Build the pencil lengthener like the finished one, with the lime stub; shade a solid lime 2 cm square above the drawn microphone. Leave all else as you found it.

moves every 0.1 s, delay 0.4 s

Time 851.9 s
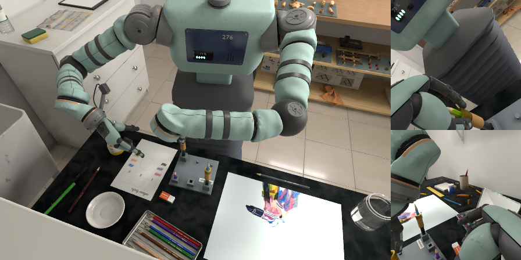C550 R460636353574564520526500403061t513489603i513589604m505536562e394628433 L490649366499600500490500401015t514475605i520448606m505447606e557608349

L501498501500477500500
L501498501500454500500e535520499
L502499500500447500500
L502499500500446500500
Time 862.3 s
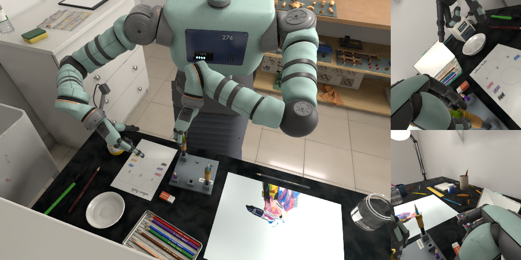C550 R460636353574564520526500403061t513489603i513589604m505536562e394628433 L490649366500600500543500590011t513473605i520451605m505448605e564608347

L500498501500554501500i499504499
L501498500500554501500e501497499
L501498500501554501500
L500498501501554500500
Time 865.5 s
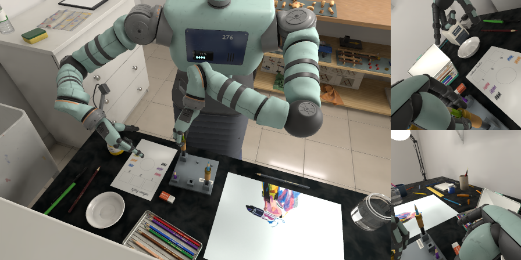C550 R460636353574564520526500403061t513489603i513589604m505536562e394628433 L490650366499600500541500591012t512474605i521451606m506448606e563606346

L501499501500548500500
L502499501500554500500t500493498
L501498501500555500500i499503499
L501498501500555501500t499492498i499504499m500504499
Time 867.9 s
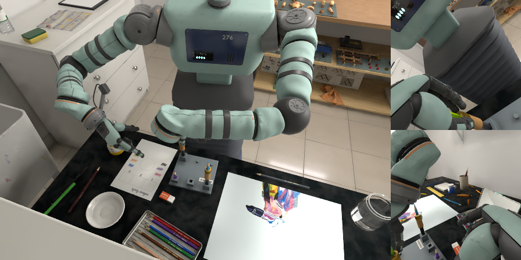C550 R460636353574564520526500403061t513489603i513589604m505536562e394628433 L490650366500600500490500400021t515479605i520446605m505443606e557605348

L501499501500481500500
L501499501500460500500
L502498500500449500500
L502498500500446500500e542513500
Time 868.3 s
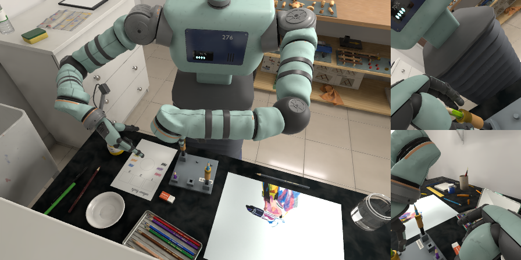C550 R460636353574564520526500403061t513489603i513589604m505536562e394628433 L490650366500600500490500400026t513481604i520442605m505442605e557605348

L501498501500446501500
L500499501500446501500
L500499501500446501500e525498501
L501499501500447501500
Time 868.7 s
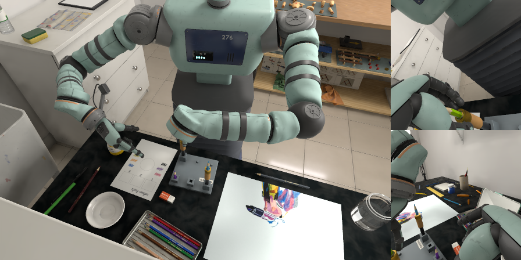C550 R460636353574564520526500403061t513489603i513589604m505536562e394628433 L490650366501600500539499408025t513480604i520442605m505442605e569609346

L502498501500447500500e503502501
L501498500500446500500
L500499500500445501500
L500498500499445501500
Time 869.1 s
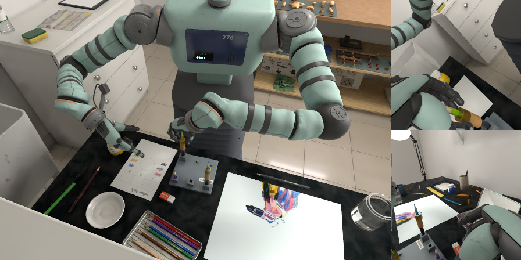C550 R460636353574564520526500403061t513489603i513589604m505536562e394628433 L490650366501600499594499466025t513480604i520442605m505442605e583610346

L501498500499446500500
L501498500499448499500
L500498500499464499500
L500498500498486500500
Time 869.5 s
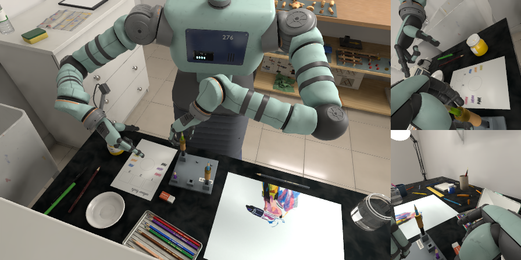C550 R460636353574564520526500403061t513489603i513589604m505536562e394628433 L490650366500600501589499545025t513480604i520442605m505442605e580610346

L502498500499497500500
Lt500498500i500501500m500502500
Lt500495500i500504500m500505500
Lm500505500
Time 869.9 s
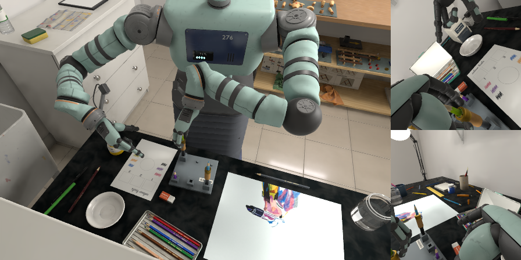C550 R459636353574564520526500403061t513489603i513589604m505536562e394628433 L490650366500600500537500593025t513480604i520442605m505441605e561603346

Lt500496500i500505500m500506500
Lt500496500i500505500m500506500
Lt500496500i500505500m500506500
Lt500501500i500505500m500504500
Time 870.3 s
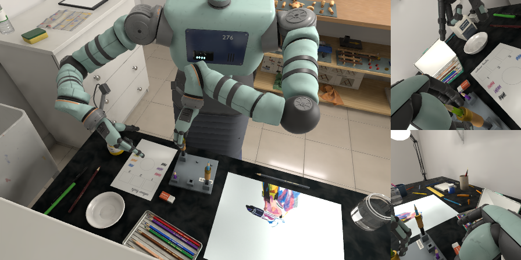C550 R460636353574564520526500403061t513489603i513589604m505536562e394628433 L490650365499600500536501593022t513478604i520443605m505443606e561603346

Lt500497499i500501500m500502499
Lt501491498i500502499m500503498
Lt501490497m500502498
L501499502500501500500t501490497i499504498m500504498
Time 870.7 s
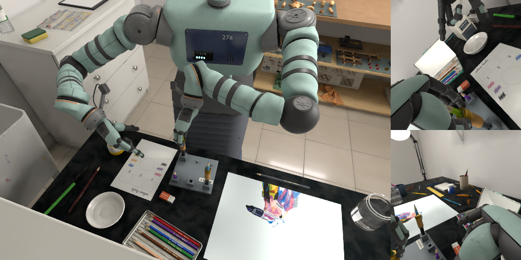C550 R460636353574564520526500403061t513489603i513589604m505536562e394628433 L490650365500600500536501593013t513475605i520448606m505450606e561603346

L501499502500517500500t500492498
L501499501501536500500
L502499501500546500500
L502499501500549500500
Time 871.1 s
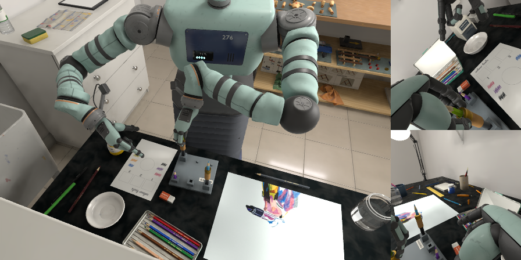C550 R460636353574564520526500403061t513489603i513589604m505536562e394628433 L490650365500600500536501593012t513474604i520449606m506450606e561603346

L501499502500550500500
L500499502500550501500
L501499502501550501500
L501498503501549501500i499508498m500499500e505495499
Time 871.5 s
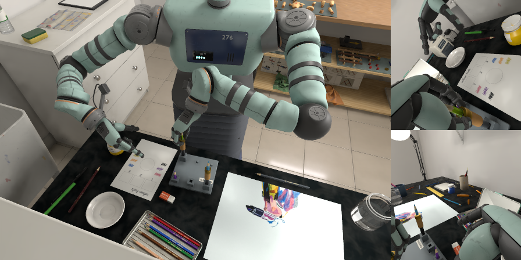C550 R460636353574564520526500403061t513489603i513589604m505536562e394628433 L490650366501600500579499561011t515473604i520448605m506451605e577611346

L501498503500549501500i499507498m500498501
L501498502500548500500t500495499i500506499e484502499
L501498502500533501500t500498499i500502499m500500501
L501498502501513501500t499500500i500499500m500501500
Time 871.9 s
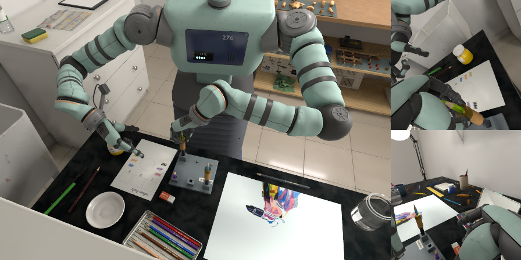C550 R460636353574564520526500403061t513489603i513589604m505536562e394628433 L490650365501600500600499500009t513472604i520447606m505454604e584610346

Lt500501500m500500499
Lt500501500i499498500m500499499
Lt500502500i500497500m500498500
Lt501504500i500495500m500495500
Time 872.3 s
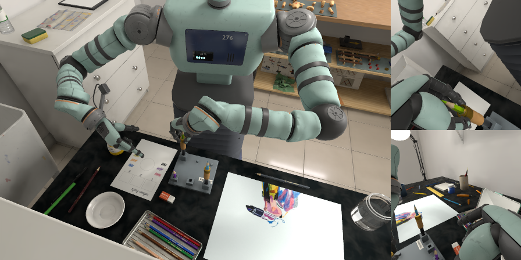C550 R460636353574564520526500403061t513489603i513589604m505536562e394628433 L490650366500600500580500440010t513472604i520447606m505453605e580610346

Lt501505500i500497500m500489501
Lm500488501
Lm500493501
Lt500501500m500499500
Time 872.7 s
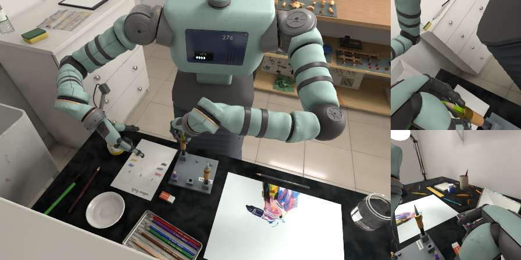C550 R460636353574564520526500403061t513489603i513589604m505536562e394628433 L490650366500600501579501439014t512474604i520444606m505452604e580610346

hold
Lm500501500
hold
hold
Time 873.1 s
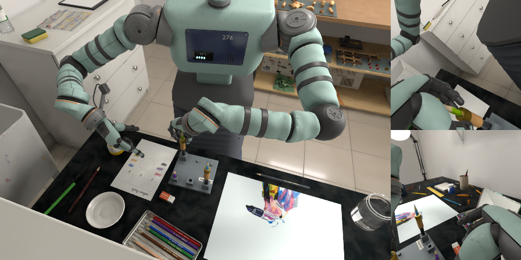C550 R460636353574564520526500403061t513489603i513589604m505536562e394628433 L490650366500600500579501439025t513479604i520441606m505441605e580610346

L501499502499493500500
L501499503499483500500
L501499502500468500500
L501499501500455500500
L501498501500450500500e504499501
L500498501500449500500
